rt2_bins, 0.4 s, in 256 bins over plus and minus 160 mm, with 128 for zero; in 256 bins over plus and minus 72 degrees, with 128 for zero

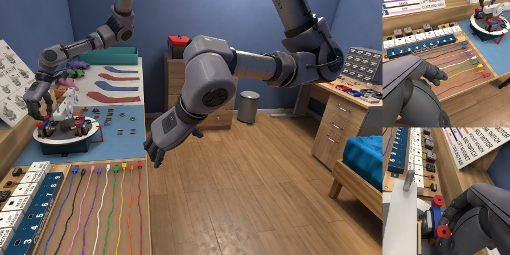R 350 -423 140, -7 7 -100, 88 47 -3, 16, tips 14 31 124, 22 63 125, 5 61 124, -11 40 61, -27 38 55. L 180 211 268, -53 -26 -81, -77 55 32, 96, tips 15 12 123, 26 -105 124, 5 -106 125, -16 -106 122, -40 -102 103. Base. Camera 493 598 568, -60 -65 -46, -75 66 5

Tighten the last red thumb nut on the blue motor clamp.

0 129 128 128 120 128 53 253 127 125 130 128 131 129 128 130 129 128 129 125 128 129 126 128 128 128 128 128 128 0 128 128 128 128 128 128 128 128 128 128 128 128 128 128 128 128 128 128
